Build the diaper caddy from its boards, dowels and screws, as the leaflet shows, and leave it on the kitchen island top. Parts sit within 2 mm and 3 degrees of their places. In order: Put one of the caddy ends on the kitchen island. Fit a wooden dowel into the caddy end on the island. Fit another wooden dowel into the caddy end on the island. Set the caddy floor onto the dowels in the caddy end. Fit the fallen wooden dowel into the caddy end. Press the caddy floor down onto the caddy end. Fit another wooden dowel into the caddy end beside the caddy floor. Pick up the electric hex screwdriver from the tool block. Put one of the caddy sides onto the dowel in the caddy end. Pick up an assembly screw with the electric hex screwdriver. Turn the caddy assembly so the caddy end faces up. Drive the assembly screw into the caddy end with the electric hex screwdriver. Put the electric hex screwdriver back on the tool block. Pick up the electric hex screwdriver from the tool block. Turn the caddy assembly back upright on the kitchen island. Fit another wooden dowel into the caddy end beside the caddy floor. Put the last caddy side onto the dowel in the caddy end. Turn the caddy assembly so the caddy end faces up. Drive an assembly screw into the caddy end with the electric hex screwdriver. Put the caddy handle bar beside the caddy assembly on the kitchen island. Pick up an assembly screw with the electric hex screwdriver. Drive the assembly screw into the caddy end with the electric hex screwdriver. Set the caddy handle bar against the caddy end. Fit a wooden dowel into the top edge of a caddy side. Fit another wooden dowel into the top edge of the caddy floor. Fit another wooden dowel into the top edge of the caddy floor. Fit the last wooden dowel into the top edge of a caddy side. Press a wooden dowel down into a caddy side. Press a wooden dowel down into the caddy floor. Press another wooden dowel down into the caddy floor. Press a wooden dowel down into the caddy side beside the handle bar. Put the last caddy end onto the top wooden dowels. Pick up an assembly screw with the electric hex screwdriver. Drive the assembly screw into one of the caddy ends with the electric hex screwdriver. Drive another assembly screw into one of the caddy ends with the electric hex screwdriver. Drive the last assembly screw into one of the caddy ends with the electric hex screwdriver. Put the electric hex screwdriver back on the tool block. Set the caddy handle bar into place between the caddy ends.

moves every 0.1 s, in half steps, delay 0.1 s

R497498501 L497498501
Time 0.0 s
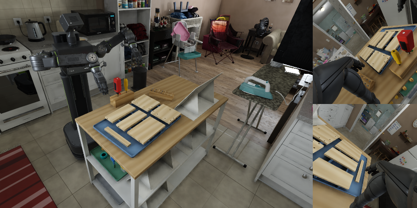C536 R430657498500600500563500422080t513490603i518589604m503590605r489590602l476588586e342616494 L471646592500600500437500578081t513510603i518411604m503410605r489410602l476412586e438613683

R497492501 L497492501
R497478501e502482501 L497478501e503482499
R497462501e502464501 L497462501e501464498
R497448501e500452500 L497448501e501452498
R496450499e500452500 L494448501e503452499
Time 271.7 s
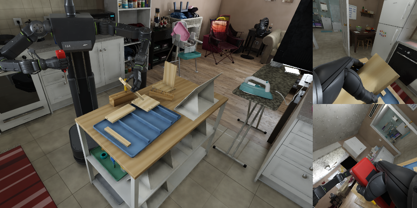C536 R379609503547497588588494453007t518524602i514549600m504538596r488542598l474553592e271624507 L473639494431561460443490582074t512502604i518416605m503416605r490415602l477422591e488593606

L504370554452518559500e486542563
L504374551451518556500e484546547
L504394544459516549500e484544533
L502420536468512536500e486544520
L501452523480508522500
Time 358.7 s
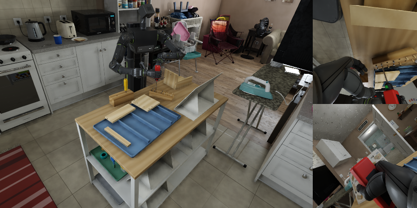C536 R525660591588502548548484414005t518525601i515548597m504538595r488542598l474553592e420677639 L518677620490501401535406496044t513489605i520432605m505433605r491467555l482467550e579662715

R501502503
R501504503
R501504503
hold
R499502502
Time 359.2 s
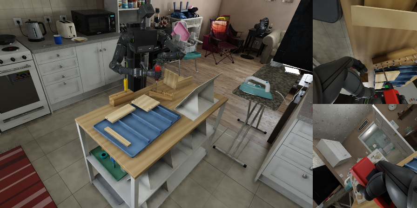C536 R525660591588502548548484414005t518525601i515548597m504538595r488542598l474553592e421677639 L518677620490500401535406496044t513489605i520432605m505433605r491467555l482467550e579662715

R502498501
R503500502
R503498502
R503496502
R502496504
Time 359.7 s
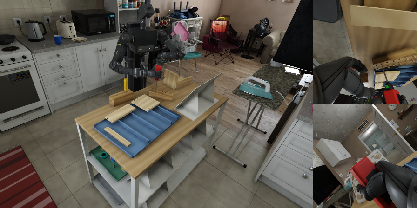C536 R526660591587503548548484414005t518525601i515548597m504538595r488542598l474553592e421676638 L518677620490501401535406496044t513489605i520432605m505433605r491467555l482467550e579662715

R501494503
R502494501
R502496501
R503500502
R502502504
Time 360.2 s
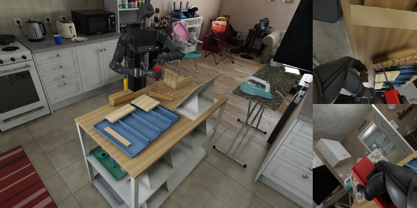C536 R526660591588502548548484414005t518525601i515548597m504538595r488542598l474553592e421676638 L518677620490501401535406496044t513489605i520432605m505433605r491467555l482467550e579662715

R501504503
R501504503
R499504504
hold
R502500501
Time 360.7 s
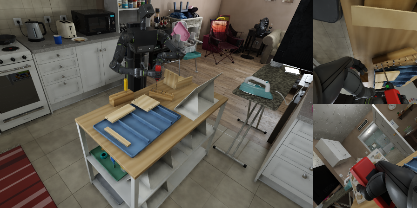C536 R526660591588503548548484414005t519525601i515548597m504538594r488542597l474553592e421676638 L518677620490500401535406496044t513489605i520432605m505433605r491467555l482467550e579662715

hold
R500500500
hold
hold
R501502503
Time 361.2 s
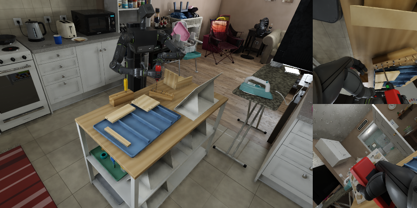C536 R526660591588503548548484414004t519526601i515548597m504538594r488542597l474553592e421676638 L518677620490501401535406496044t513489605i520432605m505433605r491467555l482467550e579662715

R501500503
R497498501
R500498500
R502500501
hold
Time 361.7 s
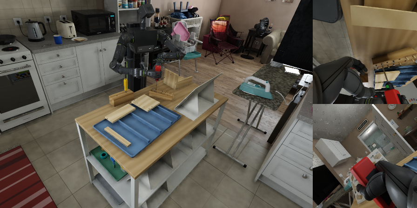C536 R526660590588503548548485414004t519526601i515548597m504538594r488542597l474553592e422676638 L518677620490501401535406496044t513489605i520432605m505433605r491467555l482467550e579662715

R502502504
R501504503
hold
R496502502
R497500501
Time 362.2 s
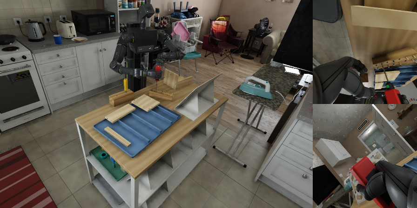C536 R526660590588503548548484414004t519526601i515548597m504538594r489542597l474553592e422676638 L518677620490500401535406496044t513489605i520432605m505433605r491467555l482467550e579662715

hold
hold
R501502503
hold
R499500502
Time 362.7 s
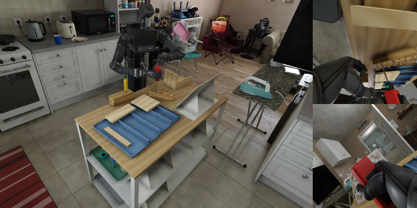C536 R526660590588503548548485414004t519526601i515548597m504538594r489542597l474553592e422676638 L518677620490501401535406496044t513489605i520432605m505433605r491467555l482467550e579662715

R496498502
hold
hold
R501500503
hold
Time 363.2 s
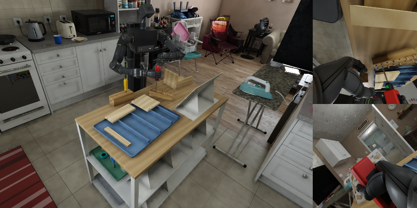C536 R526660590588502548548484414004t519526601i515548597m504538594r489542597l474553592e421676638 L518677620490501401535406496044t513489605i520432605m505433605r491467555l482467550e579662715

R501502503
R498500503
R495498504
R493498503
R495498504
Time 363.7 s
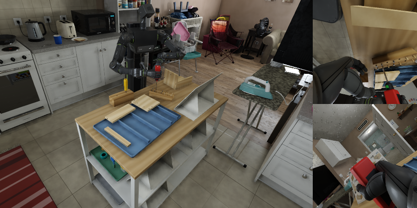C536 R525660590588502548548484414004t519526601i515548597m504538594r488542597l474553592e421677638 L518677620490501401535406496044t513489605i520432605m505433605r491467555l482467550e579662715

R497496508
hold
R498496506
R498494506
R498498506
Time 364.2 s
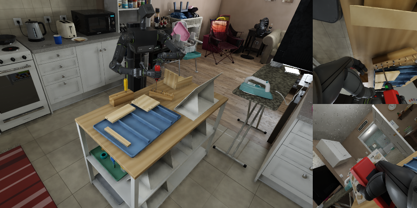C536 R525660591588502548548484414004t518526601i515548597m504538595r488542598l474553592e420677639 L518677620490501401535406496044t513489605i520432605m505433605r491467555l482467550e579662715

R498500506
R499502504
R499504504
hold
R499504502
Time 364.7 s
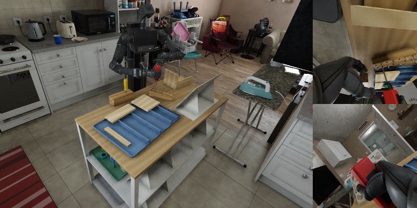C536 R525660591588502548548483414004t518526601i515548597m504538594r488542598l474553592e420677639 L518677620490500401535406496044t513489605i520432605m505433605r491467555l482467550e579662715

R500502500
R502500501
R503498502
R502498504
R502496504
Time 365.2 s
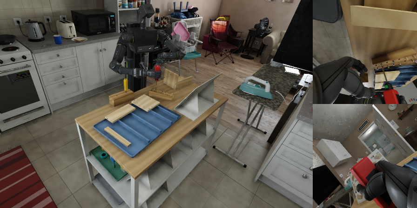C536 R525660591587502548548484414004t519526601i515548597m504538594r489542598l474553592e421677639 L518677620490501401535406496044t513489605i520432605m505433605r491467555l482467550e579662715

R501498506
R501496506
R504494505
R502496504
R502498504
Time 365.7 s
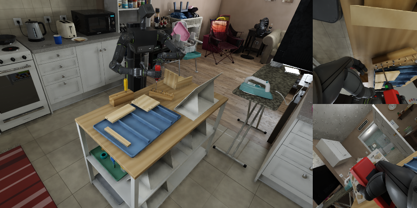C536 R526660592588502548548484414004t518526601i515548597m504538594r489542597l474553592e421677639 L518677620490501401535406496044t513489605i520432605m505433605r491467555l482467550e579662715

R501502503
hold
R501504503
hold
R501502503
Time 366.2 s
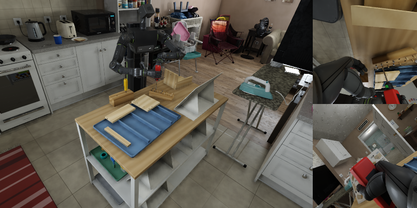C536 R526660592588503548548484414004t518526601i515548597m504538594r489542597l474553592e421677639 L518677620490500401535406496044t513489605i520432605m505433605r491467555l482467550e579662715

R503498502
R504498501
R503498499
R501494498
R501496503
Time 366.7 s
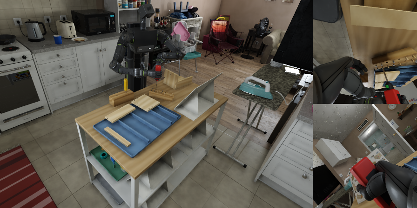C536 R526660591588503548548484414004t518526601i515548597m504538594r489542597l474553592e421676638 L518677620490501401535406496044t513489605i520432605m505433605r491467555l482467550e579662715

R502494504
R502494501
R502496501
R502498501
R501502503
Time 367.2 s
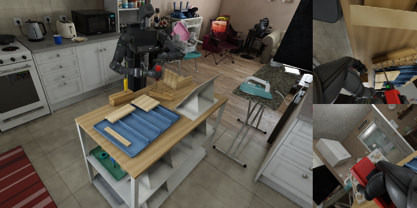C536 R526660591588502548548485414004t518526601i515548597m504538594r489542597l474553592e422676638 L518677620490501401535406496044t513489605i520432605m505433605r491467555l482467550e579662715

R501504503
hold
hold
hold
R501500503
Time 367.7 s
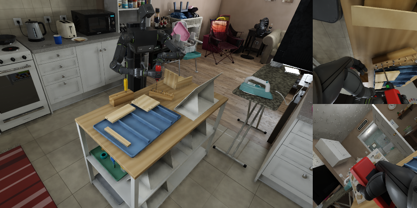C536 R526660591588503548548484414004t519526601i515548597m504538594r489541597l474553592e422677638 L518677620490500401535406496044t513489605i520432605m505433605r491467555l482467550e579662715

R500498500
R500500500
hold
R501502503
hold
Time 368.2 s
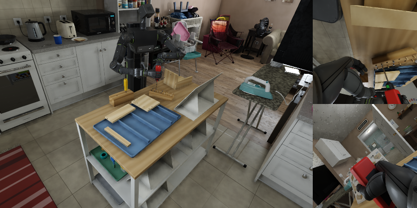C536 R526660590588503548548485414004t519526601i515548597m504538594r489541597l474553592e422677638 L518677620490501401535406496044t513489605i520432605m505433605r491467555l482467550e579662715

R499502502
R497500501
hold
R497498501
R497496501
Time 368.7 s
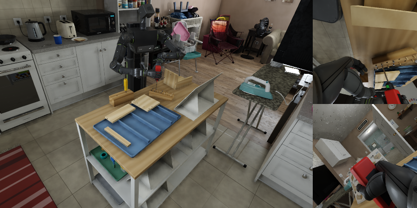C536 R526660590588503548548485414004t519526601i515548597m504538594r489541597l474553592e422677638 L518677620490501401535406496044t513489605i520432605m505433605r491467555l482467550e579662715

hold
R496496502
R495494504
R495496507
R498498506
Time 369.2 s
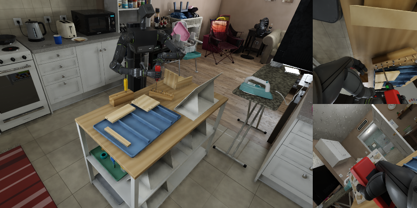C536 R525660590588502548548485414004t519526601i515548597m504538594r489541597l474553592e421677638 L518677620490501401535406496044t513489605i520432605m505433605r491467555l482467550e579662715

R499502504
R501504503
R501506503
hold
hold
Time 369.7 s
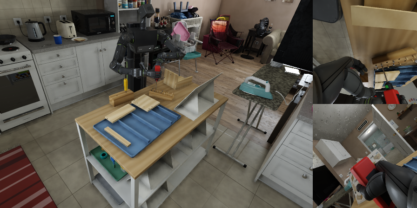C536 R525660590588502548548484414004t519526601i515548597m504538594r489541597l474553592e422677639 L518677620490500401535406496044t513489605i520432605m505433605r491467555l482467550e579662715

R500502500
R499500502
hold
R497498505
R497496508
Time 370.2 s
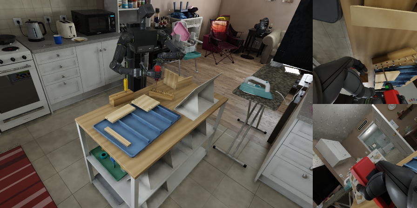C536 R525660590588502548548484414004t519526601i515548597m504538594r489541597l474553592e421677639 L518677620490501401535406496044t513489605i520432605m505433605r491467555l482467550e579662715

hold
R497496508
hold
R498500506
R499500502
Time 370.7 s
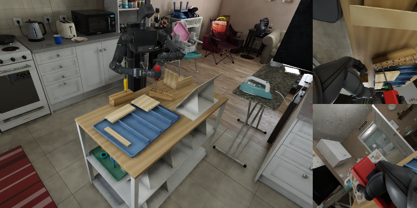C536 R525660591588502548548484414004t519526601i515548597m504538594r489542597l474553592e421677639 L518677620490501401535406496044t513489605i520432605m505433605r491467555l482467550e579662715

R499502502
R499502502
hold
R501498503
R501498506
